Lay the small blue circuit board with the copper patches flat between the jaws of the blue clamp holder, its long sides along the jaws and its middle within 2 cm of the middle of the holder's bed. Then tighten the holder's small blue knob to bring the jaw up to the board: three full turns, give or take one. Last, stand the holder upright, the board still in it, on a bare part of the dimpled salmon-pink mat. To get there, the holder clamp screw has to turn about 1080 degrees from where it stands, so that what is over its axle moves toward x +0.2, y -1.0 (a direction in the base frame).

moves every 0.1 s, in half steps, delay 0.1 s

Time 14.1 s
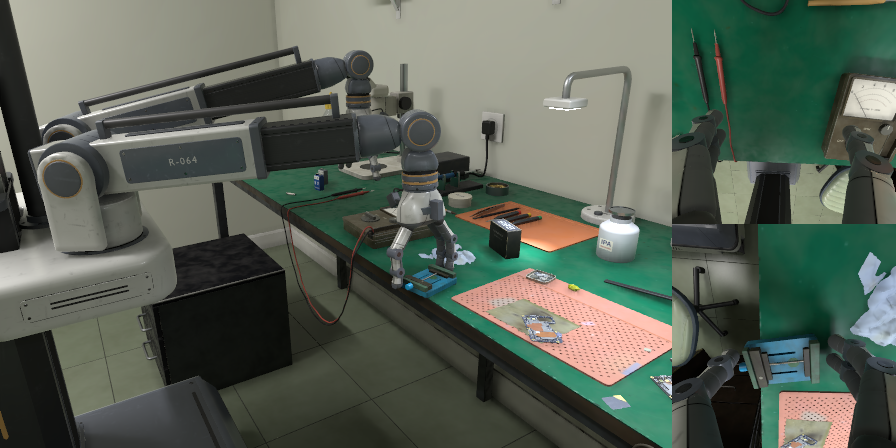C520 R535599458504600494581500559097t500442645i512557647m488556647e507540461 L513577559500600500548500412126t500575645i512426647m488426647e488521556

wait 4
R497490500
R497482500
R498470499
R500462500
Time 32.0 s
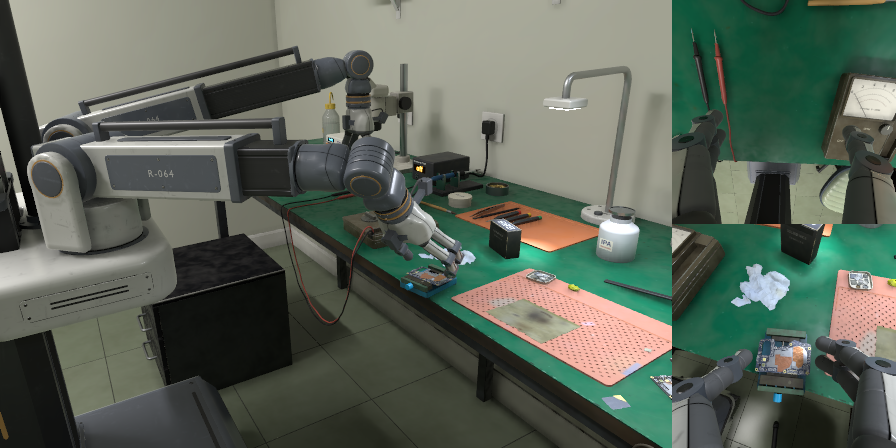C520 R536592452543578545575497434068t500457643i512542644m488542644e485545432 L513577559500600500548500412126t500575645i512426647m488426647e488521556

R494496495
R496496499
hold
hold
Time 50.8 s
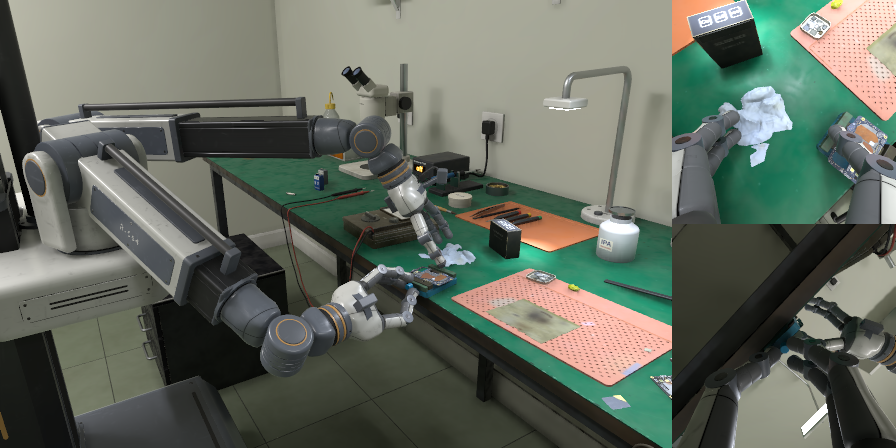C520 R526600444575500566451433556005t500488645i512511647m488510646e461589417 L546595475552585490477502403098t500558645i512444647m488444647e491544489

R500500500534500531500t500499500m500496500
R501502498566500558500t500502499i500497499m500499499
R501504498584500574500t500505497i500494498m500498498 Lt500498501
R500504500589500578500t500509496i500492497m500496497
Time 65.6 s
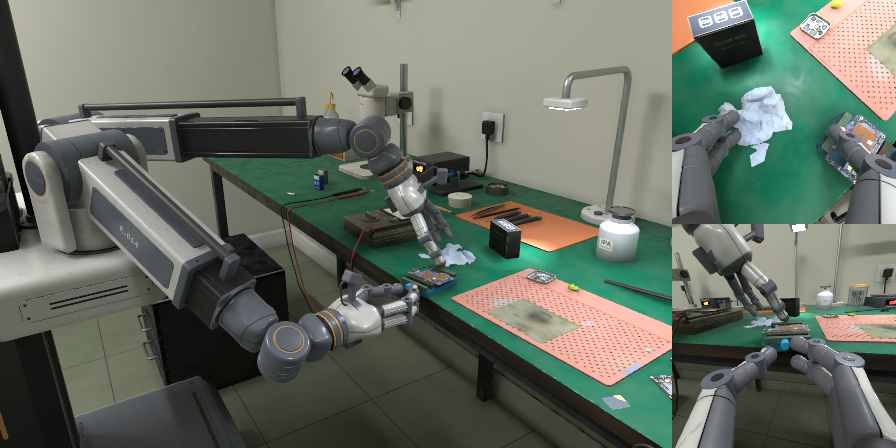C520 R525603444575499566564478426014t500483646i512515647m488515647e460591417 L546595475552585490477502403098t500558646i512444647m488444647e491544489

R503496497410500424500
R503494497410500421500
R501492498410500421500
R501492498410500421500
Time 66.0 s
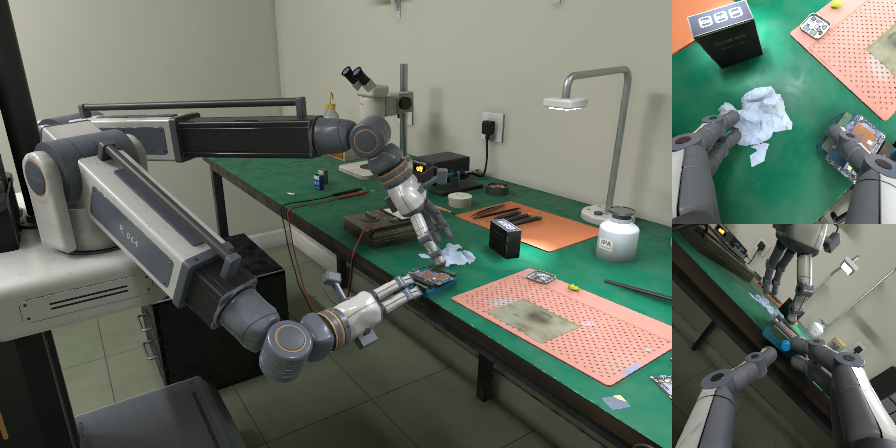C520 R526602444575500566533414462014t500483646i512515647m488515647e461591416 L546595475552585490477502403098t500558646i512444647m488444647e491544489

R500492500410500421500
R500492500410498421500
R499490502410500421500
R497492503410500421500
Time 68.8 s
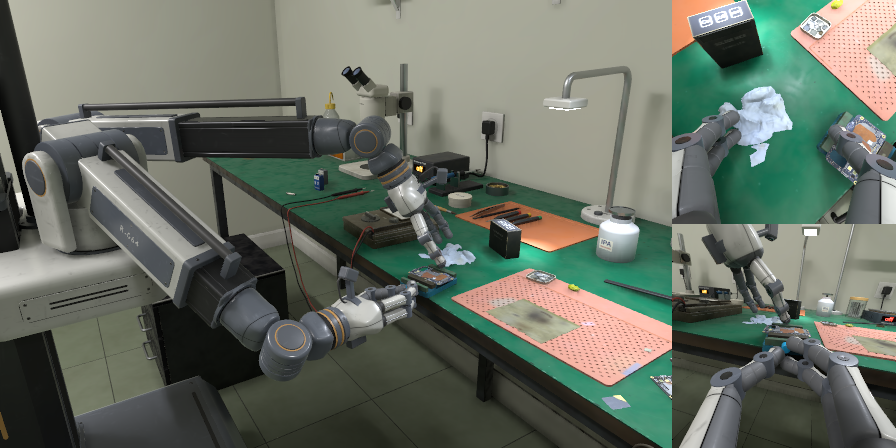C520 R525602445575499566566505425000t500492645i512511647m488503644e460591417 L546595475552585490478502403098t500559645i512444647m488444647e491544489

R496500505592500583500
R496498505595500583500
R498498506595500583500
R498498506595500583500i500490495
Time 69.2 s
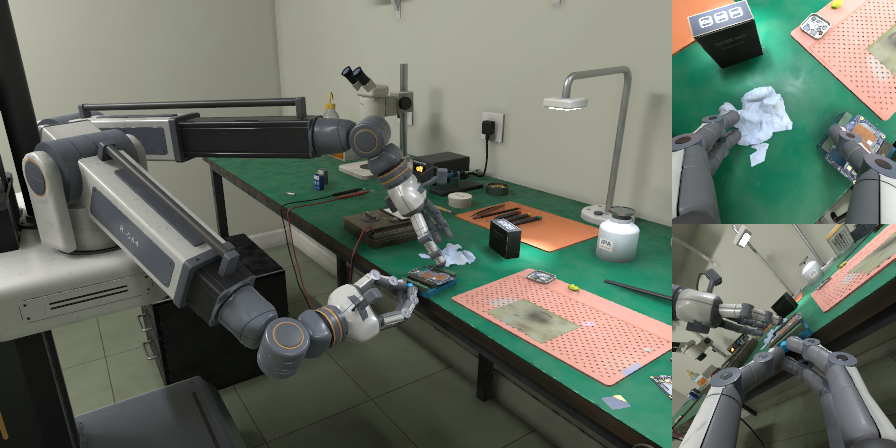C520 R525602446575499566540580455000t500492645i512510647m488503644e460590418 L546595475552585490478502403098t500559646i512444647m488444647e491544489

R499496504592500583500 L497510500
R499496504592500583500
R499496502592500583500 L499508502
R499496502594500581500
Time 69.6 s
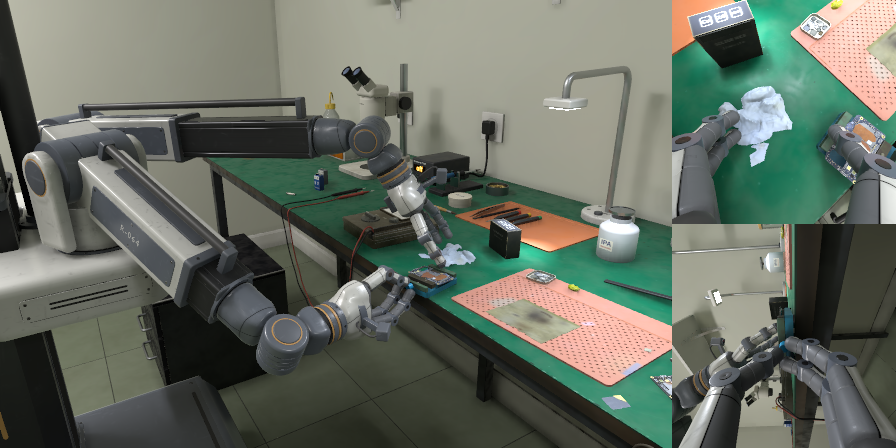C520 R524601446576500565486598516000t500491645i512509646m488503644e459589418 L546595475552585490478502403098t500558646i512444647m488444647e490544489

R502494501594500581500
R503496500595500583500
R503496500589498578500
R502498501558498552500 Lt500498500
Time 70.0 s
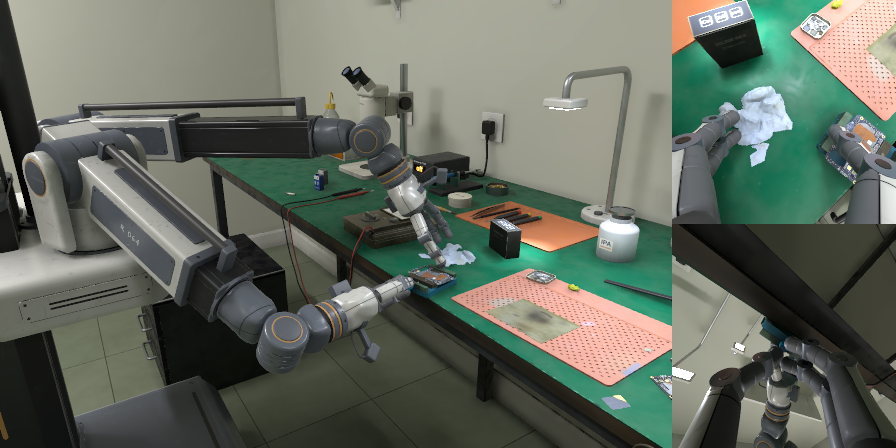C520 R525600445576500565446557563000t500491645i512509646m488503644e460589418 L546595475552585490478502403098t500559646i512444647m488444647e490544489

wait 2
R500500503500500500500
hold
Rt500505498i500496499
Rt500499500i500499500
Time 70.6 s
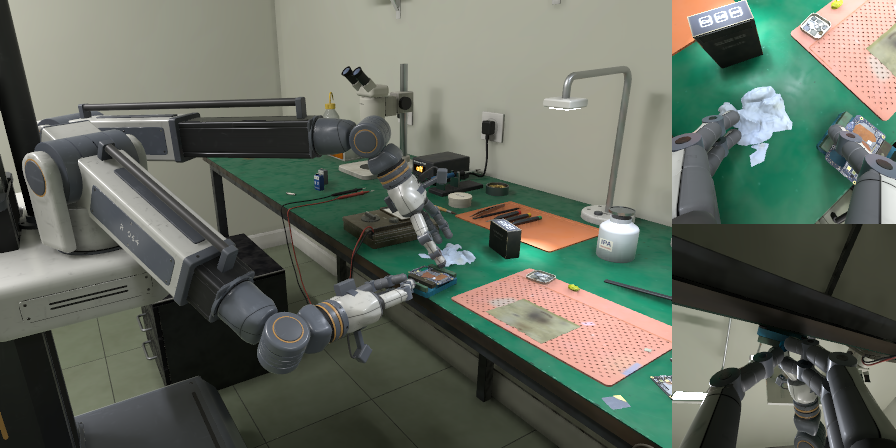C520 R525600445576500566439535571000t500491645i512509646m488503644e460588417 L546595475552585490478502403098t500558645i512444647m488444647e490544489

R496500502t500498500i500501500m500502500 L499502502
R493500499t500497500i500503500m500503500 L499494502
R488500493t500497500i500504500m500505501 L497478500
R485498487t500493499i500508500m500510501 L496460502
R485494487490500497500t500484500i500516500m500519502 L485452511t500501500
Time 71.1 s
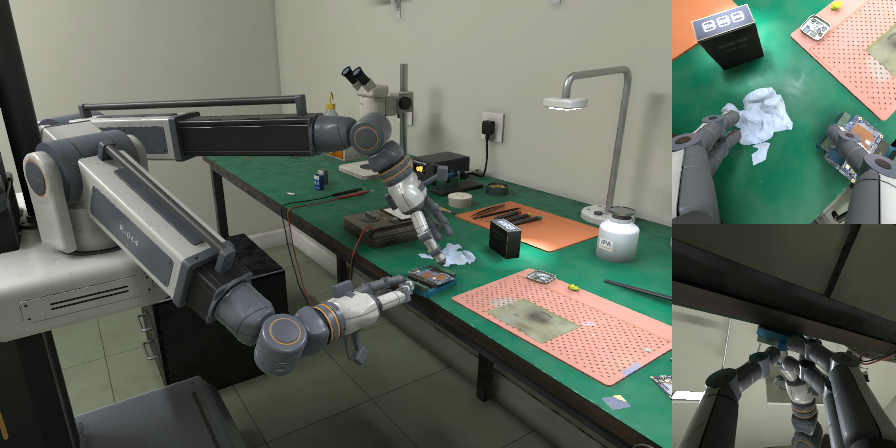C520 R523600444575500566439536571007t500486645i512513646m488507644e458589416 L546592475552585491477504403096t500557646i512444647m488444647e490541489

R491486495474500491500t500478500i500523500m500526502 L469452531
R499476502455496483500t500474500i500527500m500530501 L447458550
R502466504438490477500t500473500i500528500m500530501 L434464562
R503462505428482473500t500473500i500528500m500530500 L426472569
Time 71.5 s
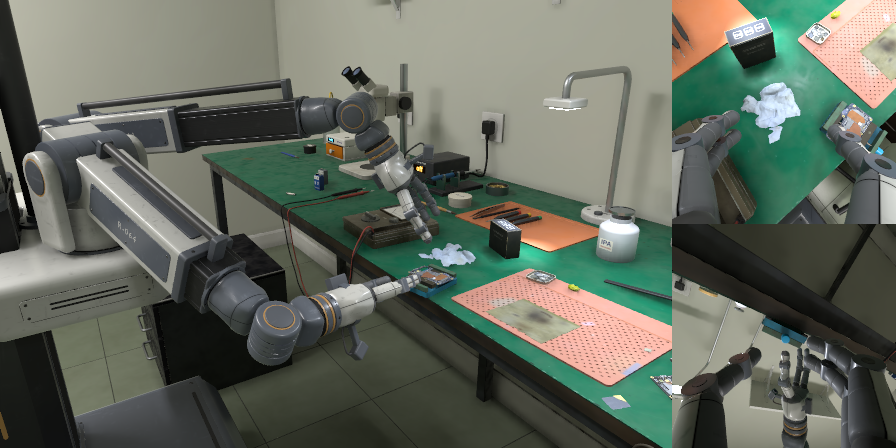C520 R522597443574511566442560555065t500458646i512541647m488539647e458580416 L537584483552585491477504403097t500558646i512444647m488444647e481534496

R505462507425476474500t500473500i500524500m500529500 L424474569
R506466508427472472500t500480500i500520500m500521500 L425474570
R506468508428468471500m500513499 L426474569
R507470511429468469500t500495499i500506499 L426476569
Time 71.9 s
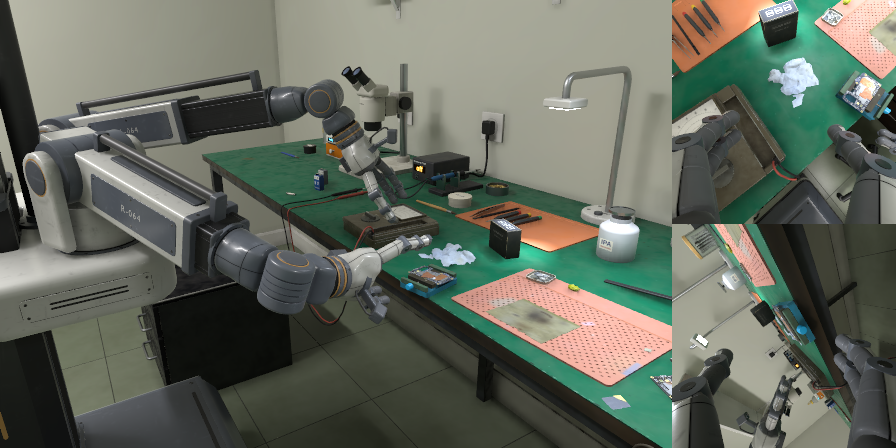C520 R523591444567530568449585513118t500431646i512567647m488567647e461569416 L524579495552585491477504403097t500558646i512444647m488444647e470531506

R508474512431466468500 L425474567
R510476513431466468500 L425476570
R510478513432464469500 L426474569
R508480515433464467500 L433476561
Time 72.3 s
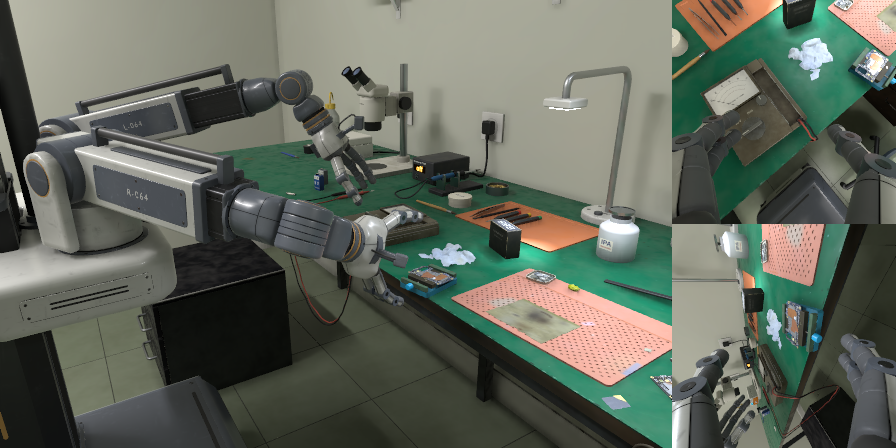C520 R525587446559549564472587459124t500429645i512570646m488570647e466556419 L509575509553585491477504403097t500558646i512444647m488444647e455528518

R510482513435462469500 L445480550
R511484515435458471500 L464488533
R511486515434456473500 L483494517
R510488516435456474500
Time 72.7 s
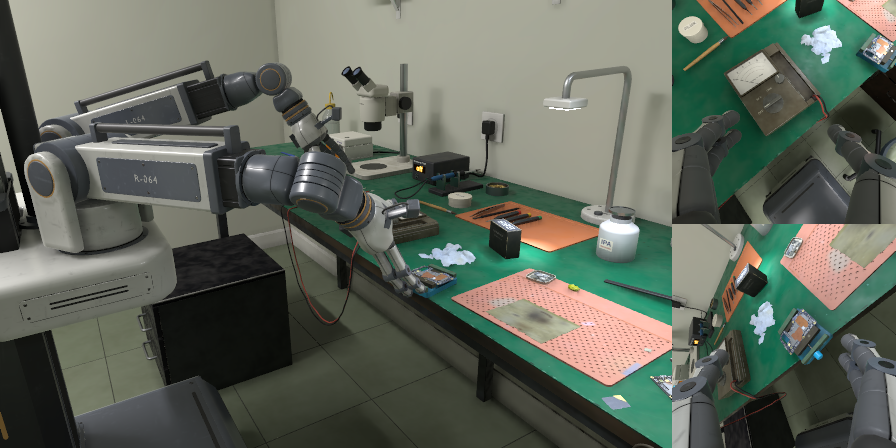C520 R528584449554567551510556418124t500429645i512570646m488570646e471545428 L500572518552585491477504403097t500558646i512444647m488444647e443526526

R508490515434456476500
R508490515434454479500
R510492516435452481500
R510494516435452484500
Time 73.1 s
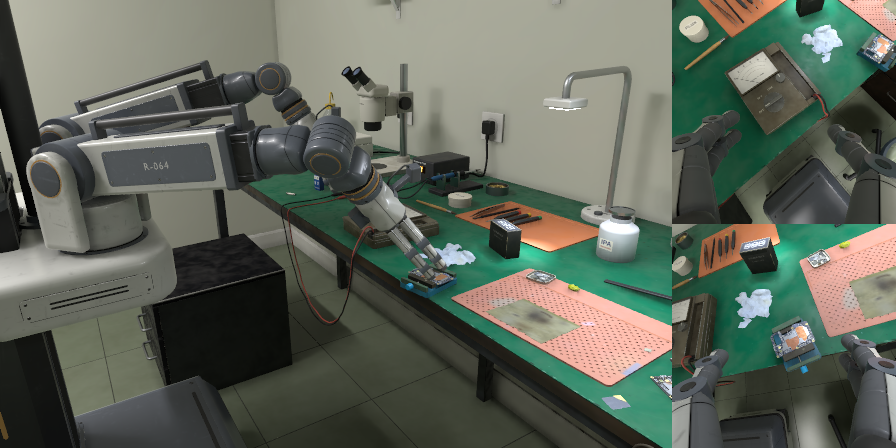C520 R530583452551579535544511411124t500429645i512570646m488570646e474538438 L500571518552585491477504403097t500558646i512444647m488444647e443526526

R508494515435452487500
R508496515434450491500
R508496515434448497500
R508498515438446502500
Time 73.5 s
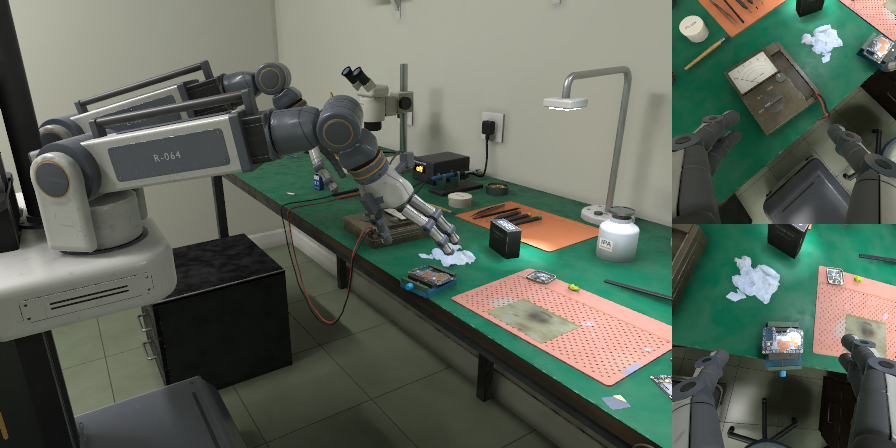C520 R532583454549586516568474431124t500429645i512570646m488570646e476535446 L500572518552585492477504403097t500558646i512444647m488444647e443526526

R508500512440444509500
R507500511442442513500
R507502511445440516500
R507502511449438520500
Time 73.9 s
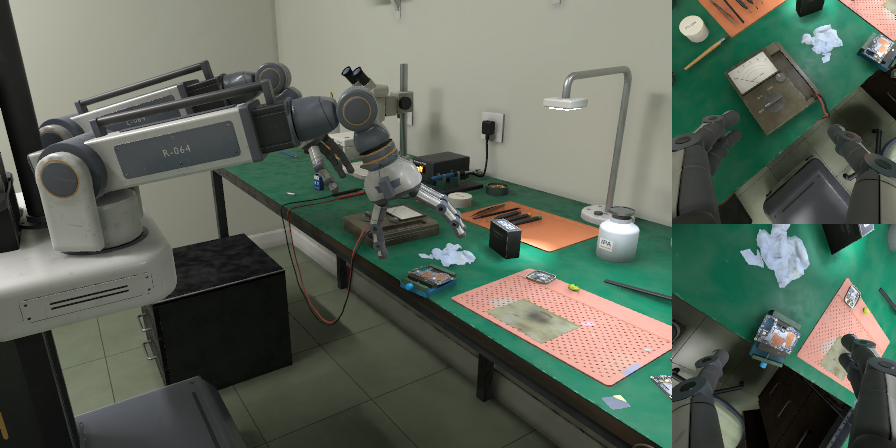C520 R533583456539592494591460485124t500429645i512570646m488570646e484532460 L500572518552585492477504403097t500558646i512444647m488444647e443526526

R507504511451438524500
R505504510454436527500
R502506507456436531500
R502506504463444529500
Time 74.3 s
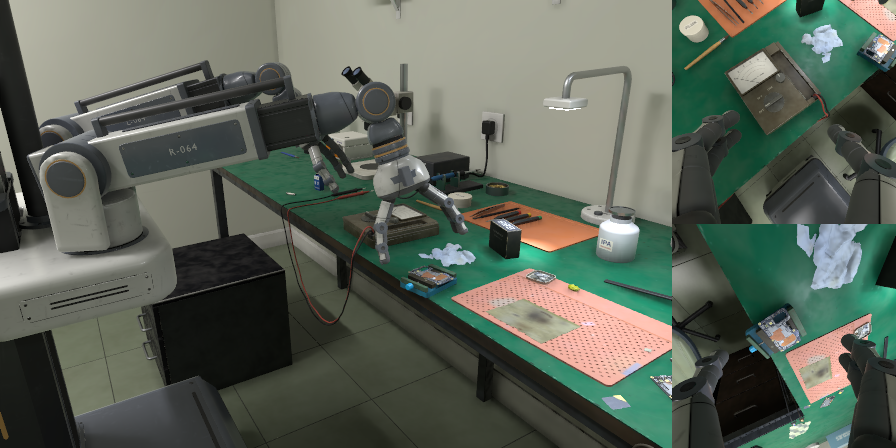C520 R534585457528594478591481536124t500429645i512570646m488570646e492532468 L500572518552585491477504403097t500558646i512444647m488444647e443526526

R502506504472458524500
R499502502483474514500
R499500502491486508500
R497498500495492503500
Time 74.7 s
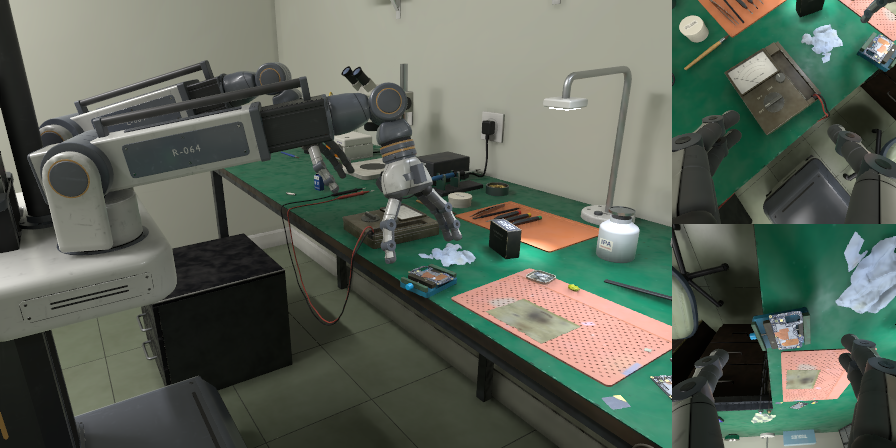C520 R534586457522593471583498556124t500429645i512570646m488570646e496533472 L500572518552585491477504403097t500558646i512444647m488444647e443526526

R500498500
R498498499499498502500
hold
hold
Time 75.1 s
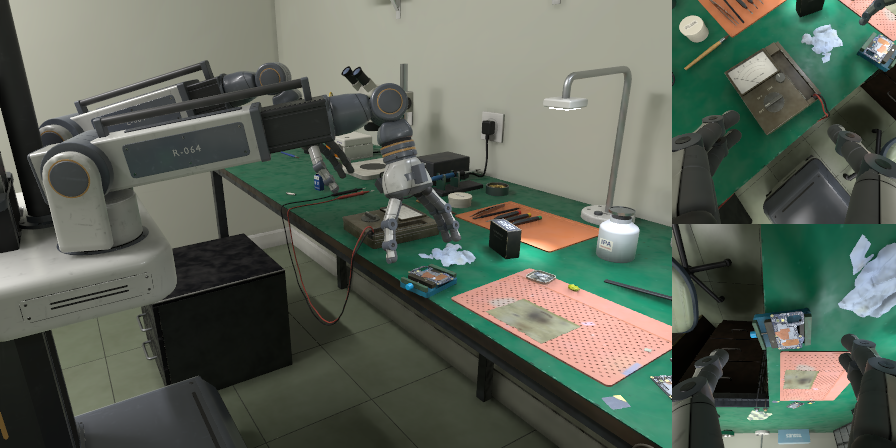C520 R535586457522593470581500559124t500429645i512570646m488570646e496533473 L500572518552585491477504403097t500558646i512444647m488444647e443526526

hold
R499496502
hold
hold
R497496500
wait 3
R497524500t500510500i500491500m500491500
R497548500t500513500i500487500m500488500
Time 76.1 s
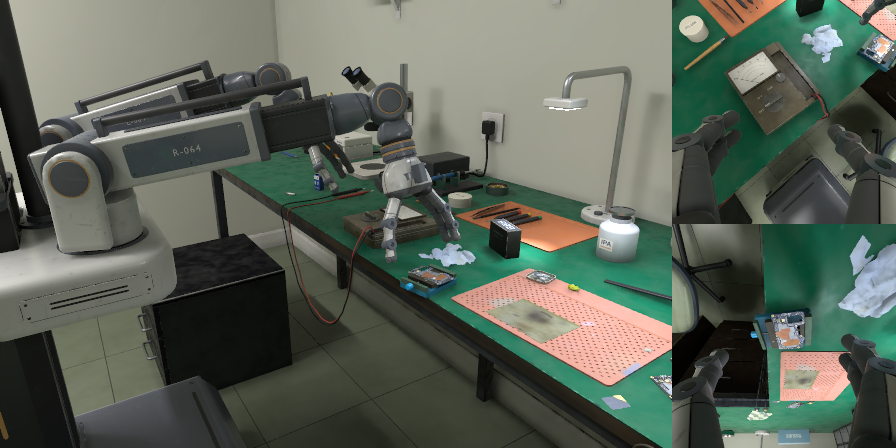C520 R534586457522593470581500559124t500429645i512570646m488570646e496533473 L500572518552585491477504403097t500558646i512444647m488444647e443526526

R498552499t500512500i500488500m500488500
R498536499t500507500i500488500m500488500
R497528500t500505500i500488500m500488500
R497524500t500504500i500488500m500488500
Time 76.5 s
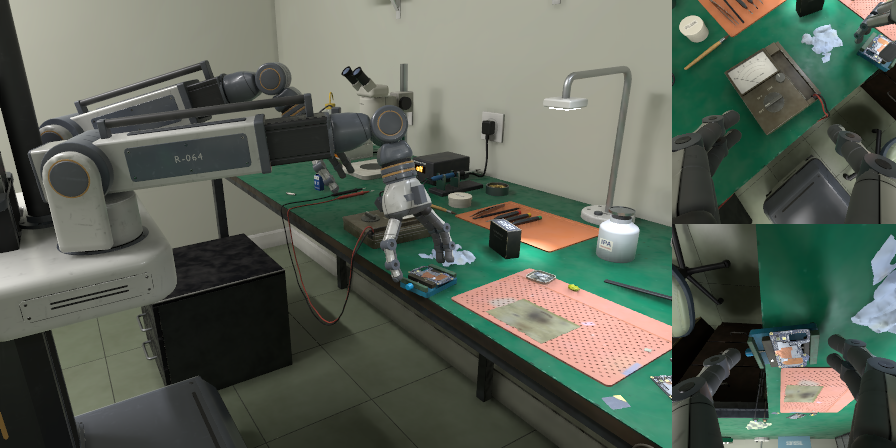C520 R534596457522593469581500559091t500443646i512552647m488552647e496541473 L500572518552585491477504403097t500558646i512444647m488444647e443526526

R499516502t500505500i500488500m500488500
Rt500507500i500499500m500499500
Rt500509500i500502500m500501500
Rt500502500i500496500m500496500
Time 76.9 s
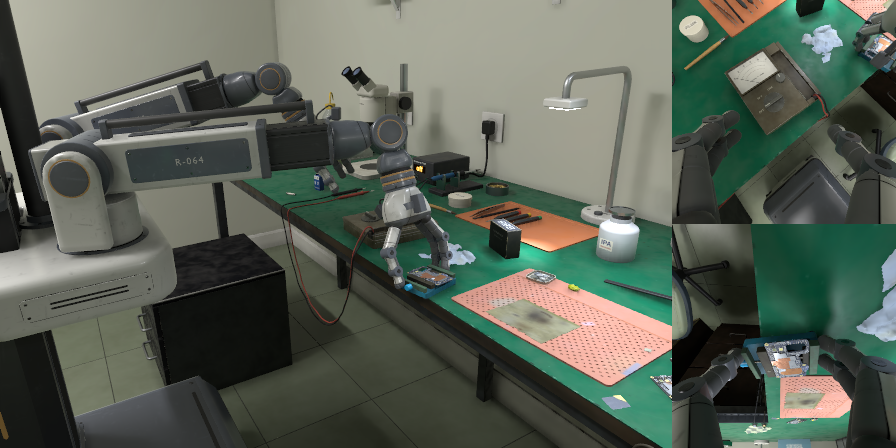C520 R534599457522593470581500559080t500448646i512545647m488546647e496543473 L500572518552585491477504403097t500558646i512444647m488444647e443526526

Rt500511500i500486499m500485499
Rt500522498i500477497m500475497
Rt500527497i500477497m500475497
Rt500530496i500476496m500474496
Rt500531495
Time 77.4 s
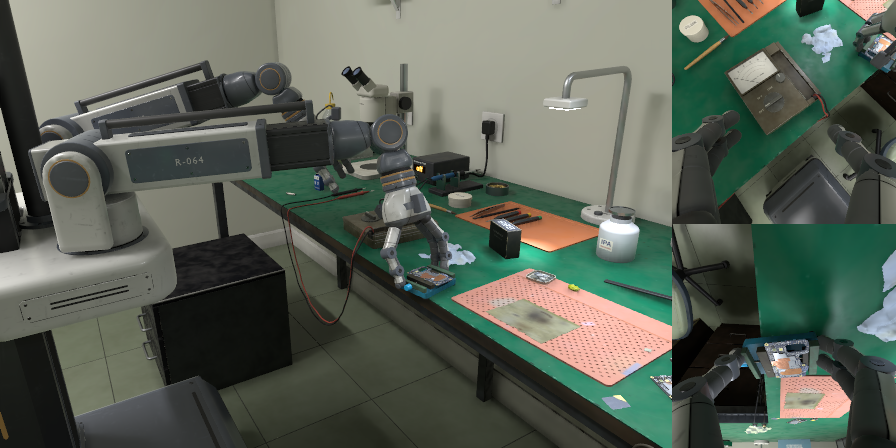C520 R534599457522593470581500559076t500449646i512542646m488544646e496543473 L500572518552585491477504403097t500558646i512444647m488444647e443526526

hold
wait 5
R498484499
R501472498500498500500
R514460493500486500500
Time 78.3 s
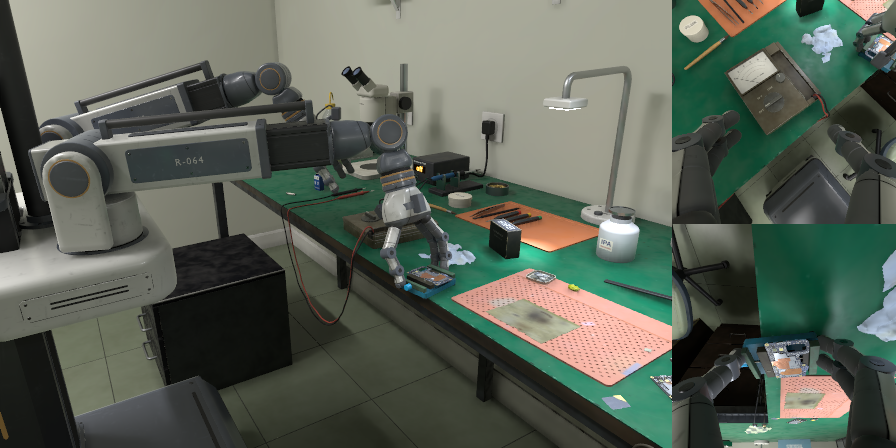C520 R534598457522593470581500559076t500450645i512542646m488544646e496543473 L500572518552585491477504403097t500558646i512444647m488444647e443526526

R529458485500474500500
R545468475500462500500
R554484470500452500500
R558494465498446499500
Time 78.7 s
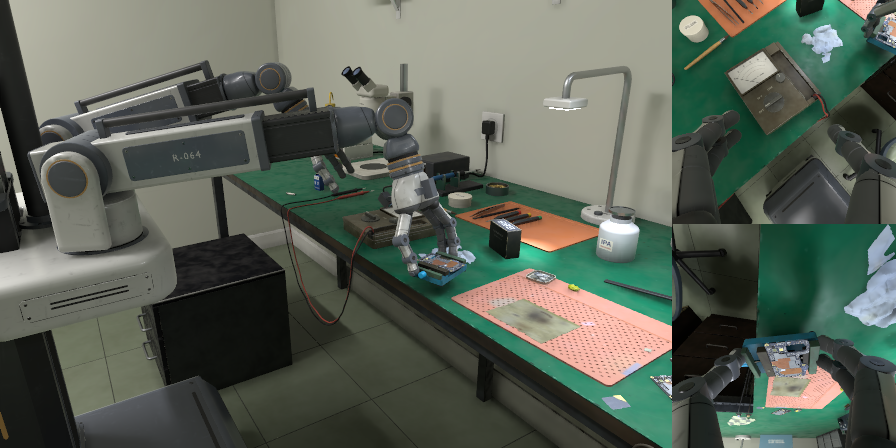C520 R540591455526593474571500571076t500450645i512542646m488544646e499537469 L500572518552585491477504403097t500558646i512444647m488444647e443526526

R561494465500446497500
R561494465501446498500
R561494465500446500500
R561496465498446499500
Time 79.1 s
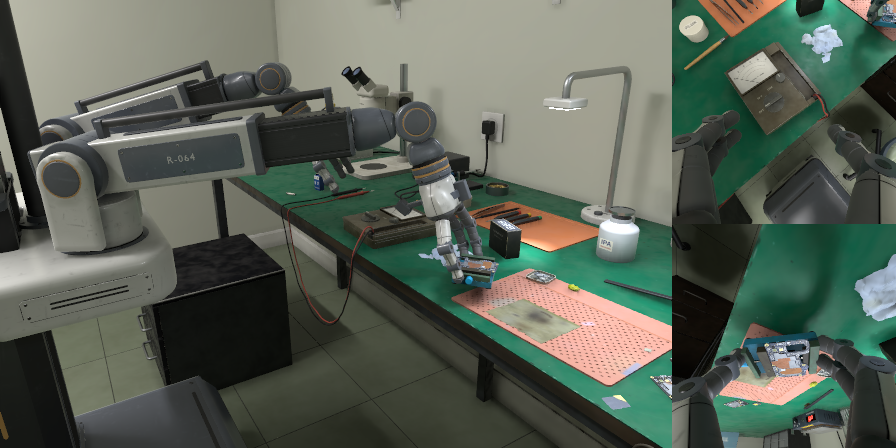C520 R554591447535593487535500594075t500450645i512542646m488544646e509537454 L500572518552585491477504403097t500558646i512444647m488444647e443526526

R561496465498446499500
R561496465501446498500
R561494465500446500500
R562494466500446500500
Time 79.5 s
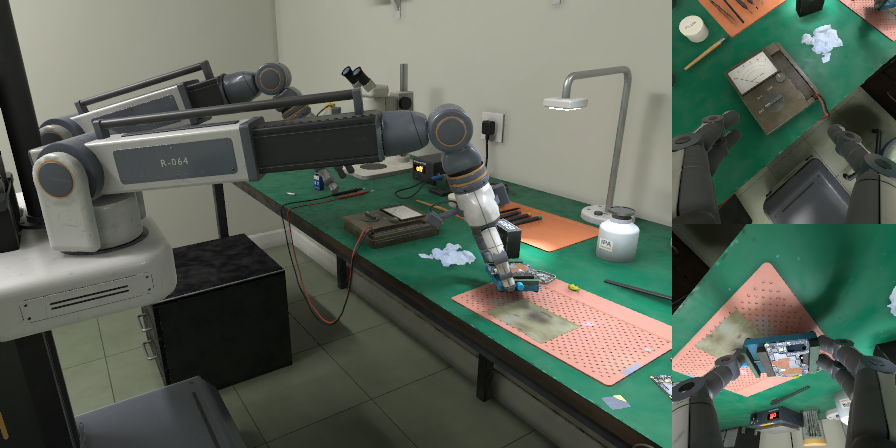C520 R567591440537593501498500600075t500450645i512542646m488544646e521536441 L500572518552585491477504403097t500558646i512444647m488444647e443526526

R562496466498446499500
R557502467500450497500
R549508473501456498500
R530512483500472500500
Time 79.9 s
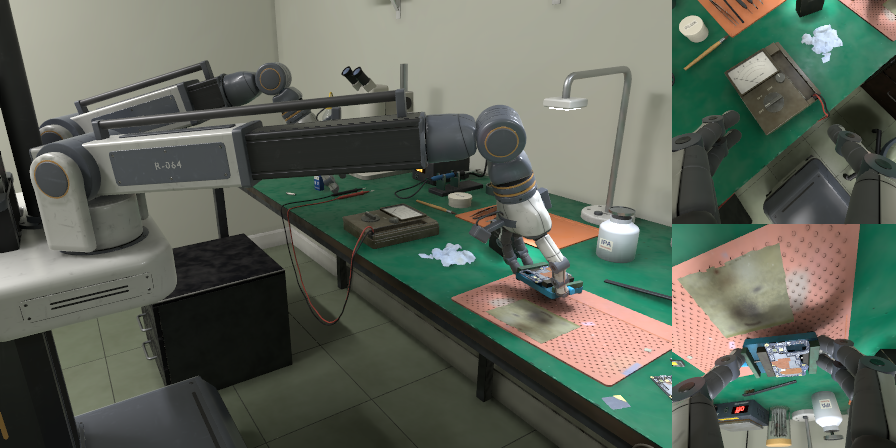C520 R579592433535593514463500593075t500450645i512542646m488544646e535537429 L500572518552585491477504403097t500558646i512444647m488444647e443526526

R510512495
R497508500
R496504502500502497500
hold
